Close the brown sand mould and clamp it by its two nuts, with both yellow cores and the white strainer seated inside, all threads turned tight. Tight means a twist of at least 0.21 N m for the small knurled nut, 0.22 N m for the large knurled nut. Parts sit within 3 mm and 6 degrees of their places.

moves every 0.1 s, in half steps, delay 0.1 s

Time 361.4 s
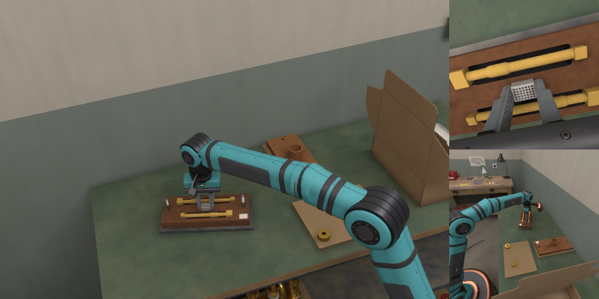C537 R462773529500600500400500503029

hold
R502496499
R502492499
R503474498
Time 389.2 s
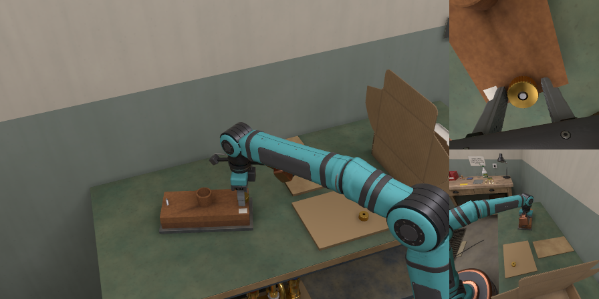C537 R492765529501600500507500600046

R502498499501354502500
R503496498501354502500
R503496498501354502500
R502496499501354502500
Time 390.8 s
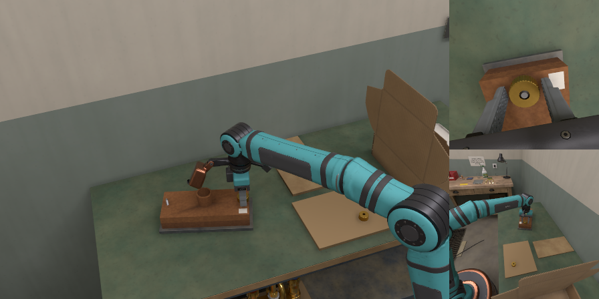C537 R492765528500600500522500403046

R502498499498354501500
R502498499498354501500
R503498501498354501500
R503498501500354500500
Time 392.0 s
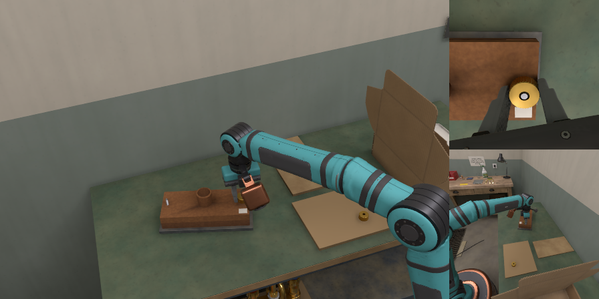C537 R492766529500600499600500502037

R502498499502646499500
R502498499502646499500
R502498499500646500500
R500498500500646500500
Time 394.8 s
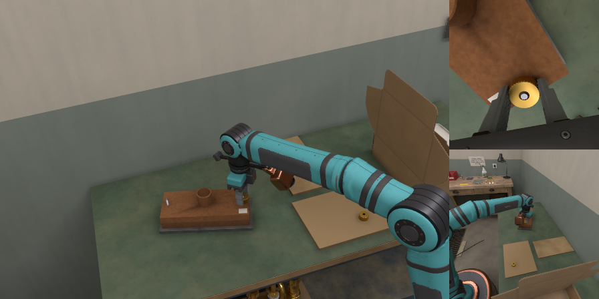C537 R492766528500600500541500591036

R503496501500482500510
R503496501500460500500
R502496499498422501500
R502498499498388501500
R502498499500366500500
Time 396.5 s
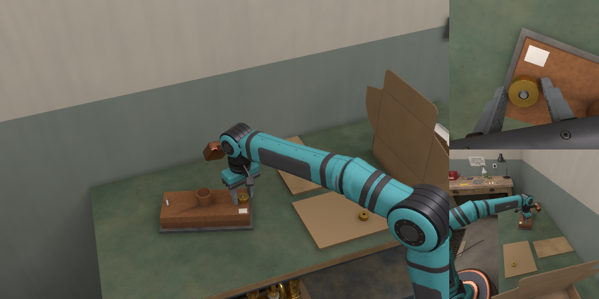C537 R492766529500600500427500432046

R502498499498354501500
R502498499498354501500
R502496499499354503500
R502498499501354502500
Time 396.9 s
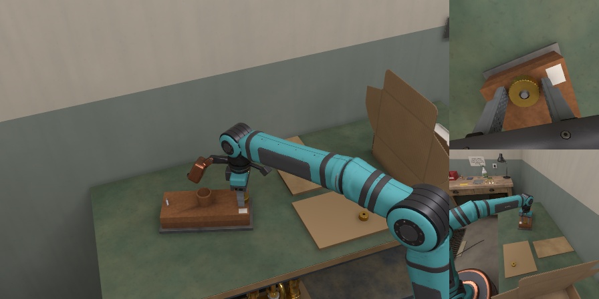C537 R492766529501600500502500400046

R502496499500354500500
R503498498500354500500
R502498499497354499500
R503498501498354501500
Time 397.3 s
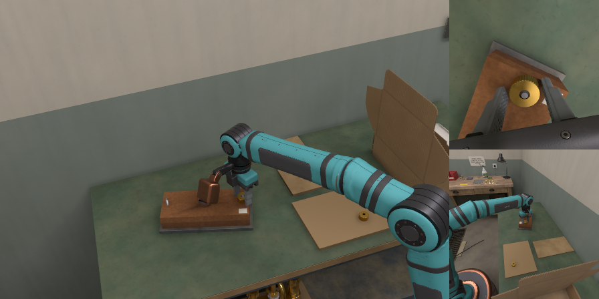C537 R492766529500600500575500434046

R503496501498354501500
R502496499500354500500
R503498498500364500500
R502498499500416500500
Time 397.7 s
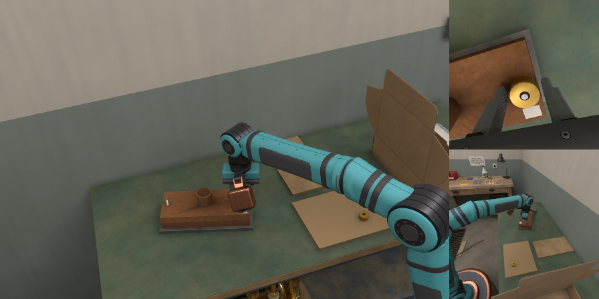C537 R492766529500600500599500512046

R502500499500484500482
R502498499500558500500
R502498499501608497500
R502498499501634497500
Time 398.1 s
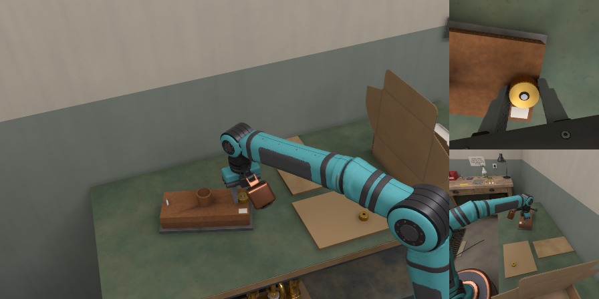C537 R492766529500600500598500520037

R502498499499644498500
R502498499500646500500
R502498499500646500500
R502498499500646500500
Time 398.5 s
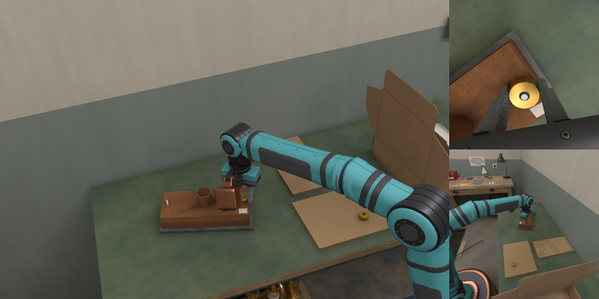C537 R493766529500600500582500443037

R500498500502646499500
R500498500502646499500
R500498500502646499500
R500498500500646500500
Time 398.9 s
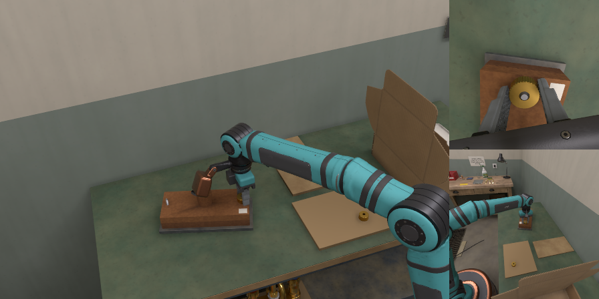C537 R493766528501600500523500403037

R500498500501646502500
R500498500502648499500
R498496501502648499500
R499496503502646499500
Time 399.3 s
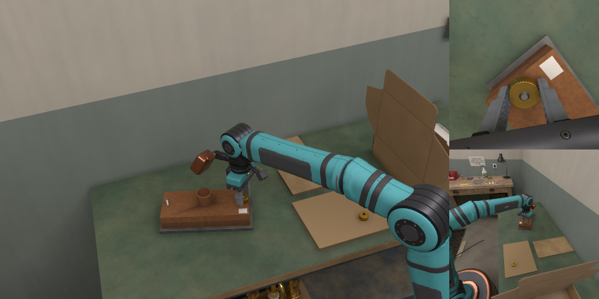C537 R493766528500600499435500424037

R499496503502646499500
R501496502502646499500
R501496502503646498500
R501496502503646498500
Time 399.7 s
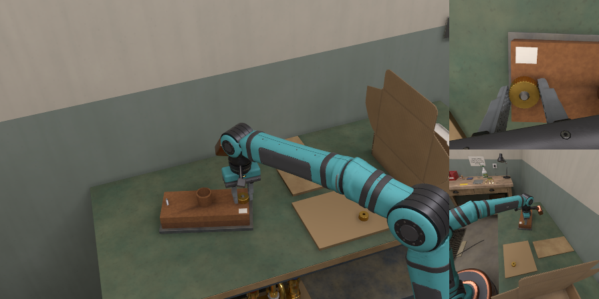C537 R492766528500600499400500497037

R501496502503646496500
R501496502501646497500
R502496503501646497500
R504496503499646498500
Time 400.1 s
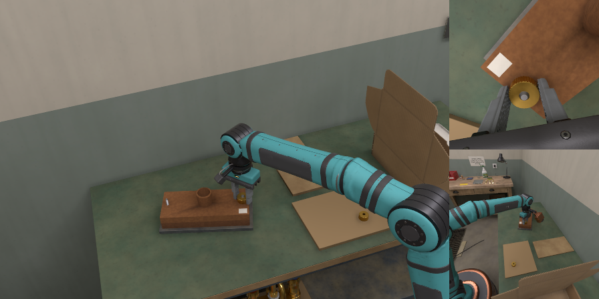C537 R492766528500600500431500572037

R503496501499646498500
R503496501499646498500
R503496501499638498500
R503496501499600498500
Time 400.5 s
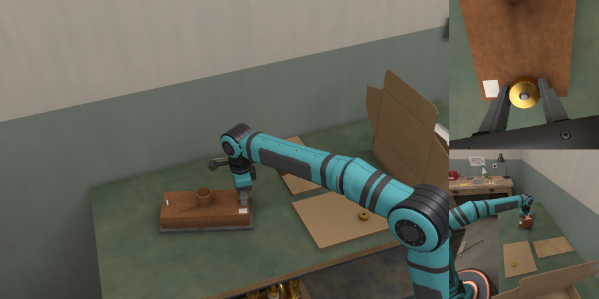C537 R492766528500600500507500600037

R503496501499556498500
hold
R503496501500504500500
hold
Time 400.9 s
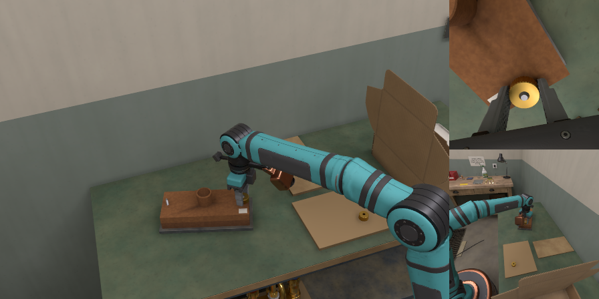C537 R492766529500600500540500591037

hold
R503496501500482500510
R503496501500460500509
R503496501500422500500
R503498498500390500500
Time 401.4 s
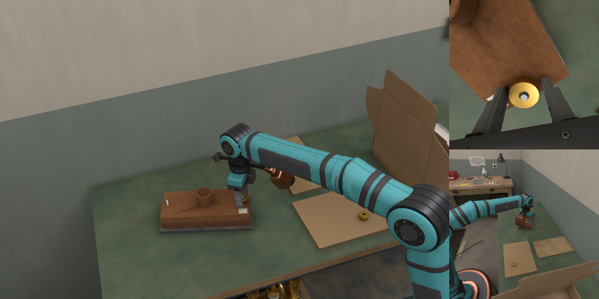C537 R492766529500600500529500596046

R503498498499366503500
R503498498499356503500
R502496499501354502500
R502496499501354502500
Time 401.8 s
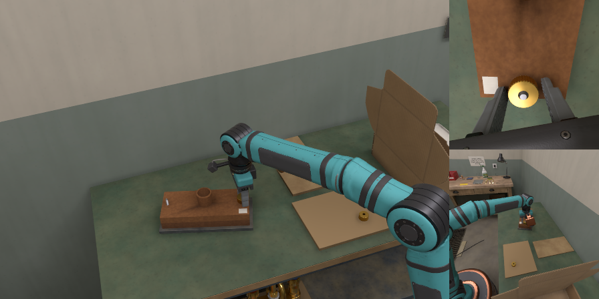C537 R493766529500600499457501590046

R502496499501354502500
R502498499500354500500
R502498499500354500500
R502498499501354502500
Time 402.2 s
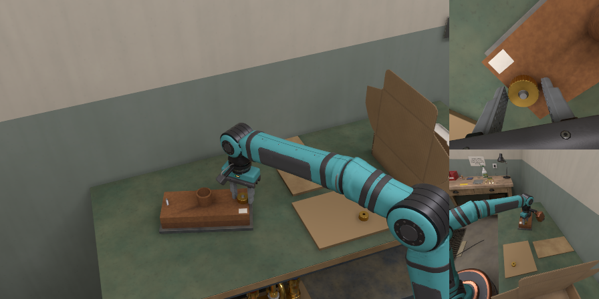C537 R492766529500600499404501529046

R502496499501354502500
R503496498499354503500
R502496499499354503500
R502498499498354501500
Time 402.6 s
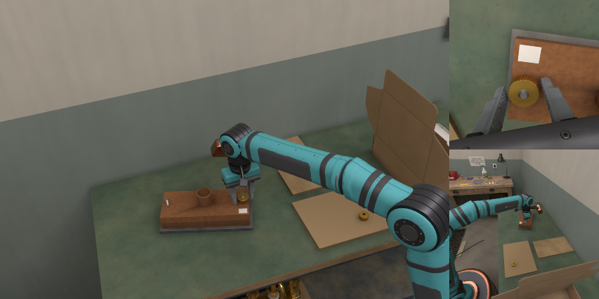C537 R492766529501600500409500458046

R503498501501354502500
R502498499500354500500
R503498498498354501500
R502498499498354501500
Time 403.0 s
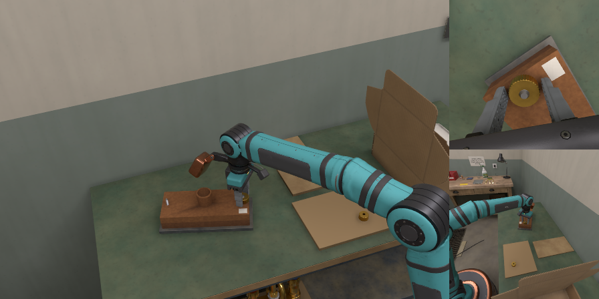C537 R492766529500600500481500402046

R503498501498354501500
R503496501498354501500
R502496499500354500500
R502498499498354501500
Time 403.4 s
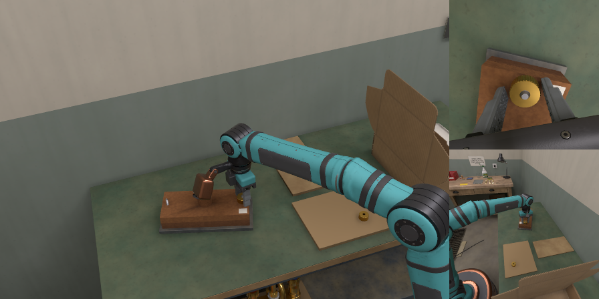C537 R492766529500600500560500420046

R502498499500354500500
R503498498498354501500
R502496499500354500500
R502496499500364500500
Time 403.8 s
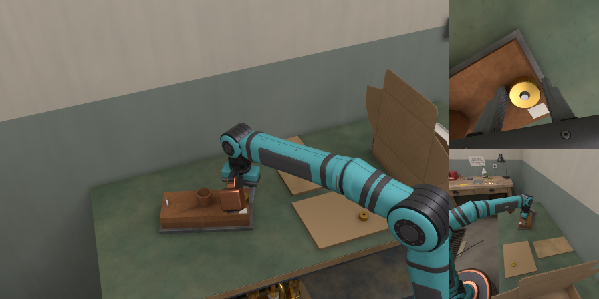C537 R492766529500600500600500491046

R502498499500416500500
R502500499500482500481
R502500499499558498500
R502498499499608498500
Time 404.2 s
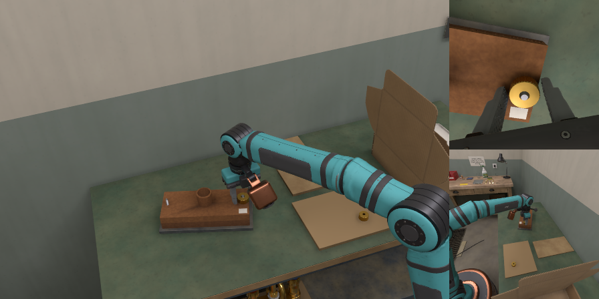C537 R492766529500600500594500533037

R502498499500636500500
R502498499502644499500
R502498499502646499500
R502498499500646500500
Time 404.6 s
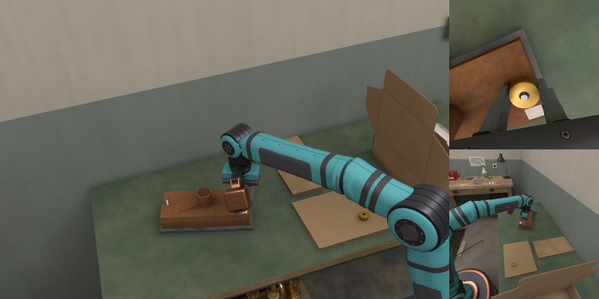C537 R493766529500600500596500471036

R502498499500646500500
R500498500500648500500
R500496500500646500500
R500496500500646500500
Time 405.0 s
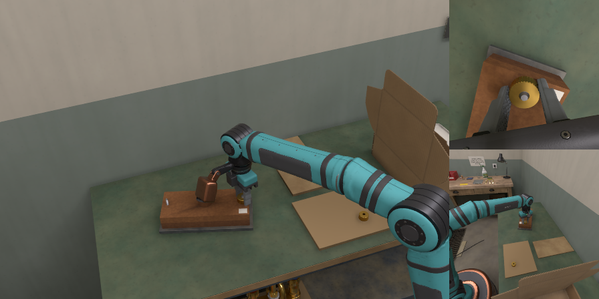C537 R493766528500600500533500406036

R500496500500646500500
R500496500500646500500
R500496500500646500500
R500496500502646499500
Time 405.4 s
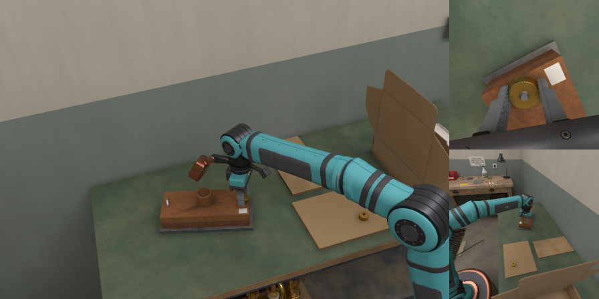C537 R493766528500600499462500408036

R501496502502646499500
R501496502502648499500
R501496502502648499500
R501496502502646499500
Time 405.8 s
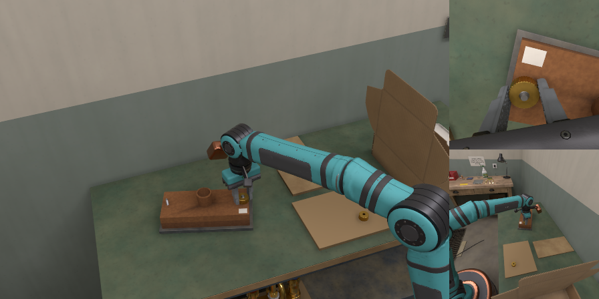C537 R493767528500600499403499477036

R501496502501646497500
R501496502501646497500
R501496502501646497500
R501496502501646497500
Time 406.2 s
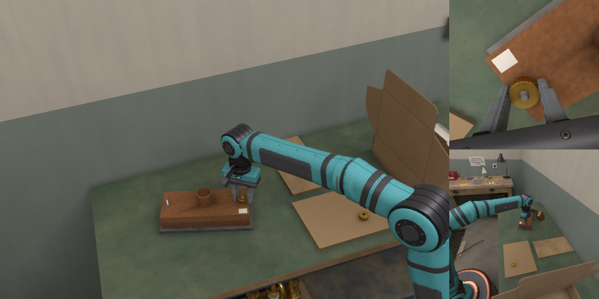C537 R492767528499600500418500557036

R503496501501646497500
R503496501499646498500
R503496501499646498500
R503494501499638498500
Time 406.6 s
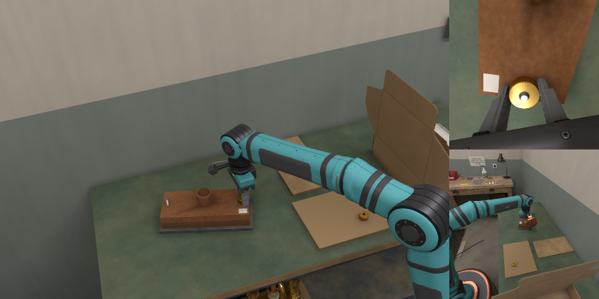C537 R492767528500600500476500597036

R503494501499600498500
hold
R503494501500518500500
R503494501500504500500
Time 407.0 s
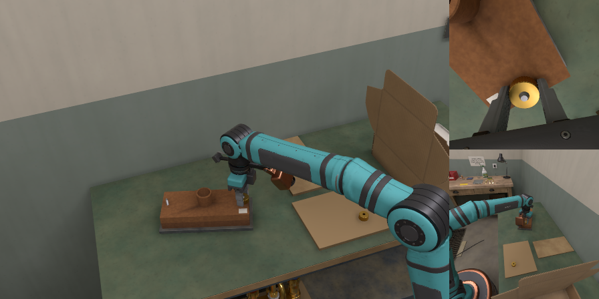C537 R492767529500600500539500592036

hold
hold
hold
R502498499
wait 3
R503496501500484500510
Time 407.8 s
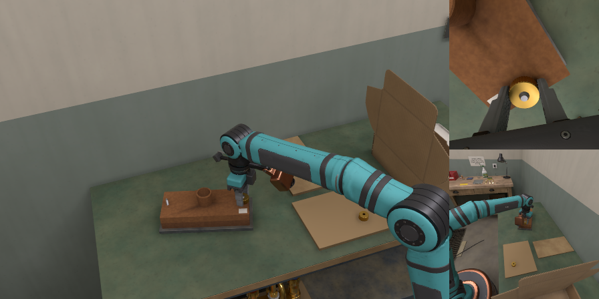C537 R492767529500600500540500592036

R503496501500462500500
R503496501500424500500
R502496499500390500500
R502498499500368500500
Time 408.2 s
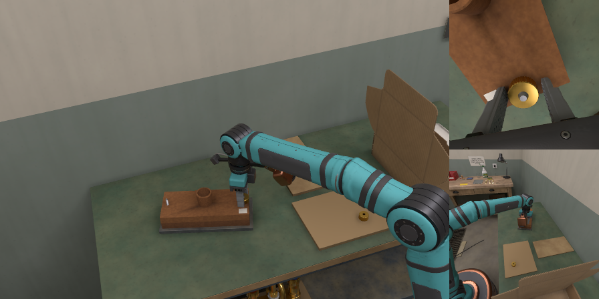C537 R492767529500600500507500600046

R502498499500358500500
R502498499500356500500
R502496499501356502500
R503496498499356503500
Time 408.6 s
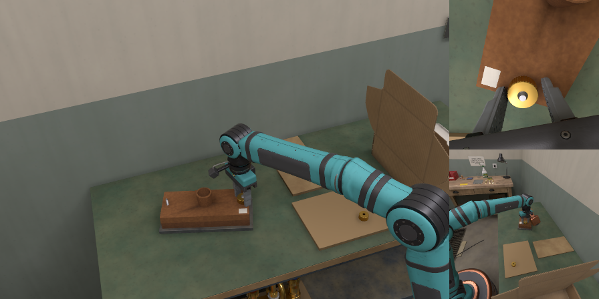C537 R492767529501600500433501574046

R503496498499358503500
R503498498500358500500
R502498499501356502500
R502498499501356502500
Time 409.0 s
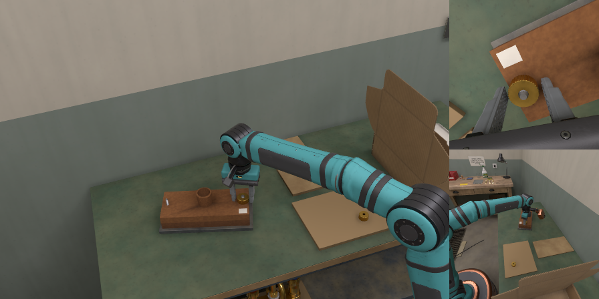C537 R492767529501600500400501501046

R502496499499356503500
R503496501500358500500
R502496499500356500500
R502498499500356500500
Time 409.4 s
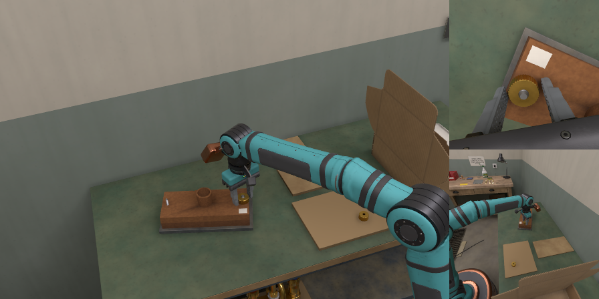C537 R492766529501600500431501428046

R502498499498356501500
R503498501498358501500
R503498501498358501500
R503498501498356501500
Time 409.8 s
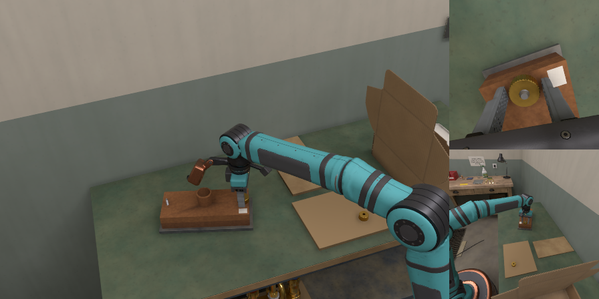C537 R492767529501600500506500400046

R503496498498356501500
R503496498498356501500
R502496499498358501500
R502498499498358501500
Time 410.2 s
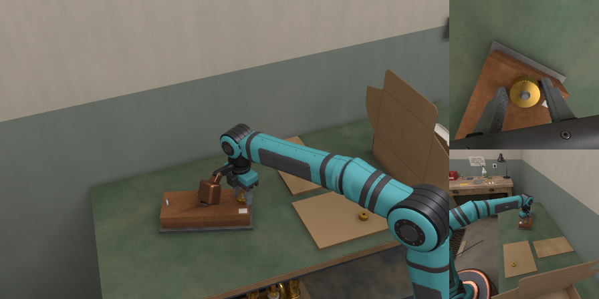C537 R492766529500600500570500429046

R502498499500366500500
R502498499500418500500
R502498499500482500482
R502498499500554500500
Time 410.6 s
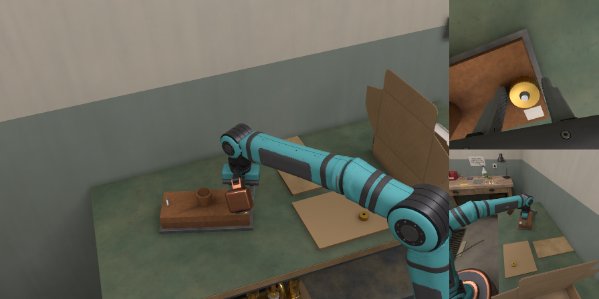C537 R492766529500600500599500486045

R502498499499598498500
R502498499500624500500
R500498500500632500500
R500498500500634500500
